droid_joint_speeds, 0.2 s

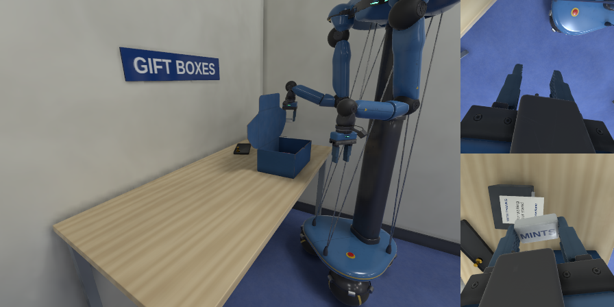R joints 34 -14 128 -8 -111 86, 282 -389 217, -4 -13 -99, -83 55 -4, 59. L joints 8 -21 118 0 -98 -96, 304 248 136, 0 0 -100, -100 -3 0, 44. Torso joints 842. Base. Camera 898 1067 471, -12 -94 -31, -99 14 -4

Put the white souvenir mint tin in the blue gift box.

[-0.57, -0.27, 0.23, -0.06, 0.01, 0.19, 0.49, -0.01, 0.00, 0.00, 0.00, 0.00, 0.01, 0.53, 0.000, 0.000, 0.000, 0.00]
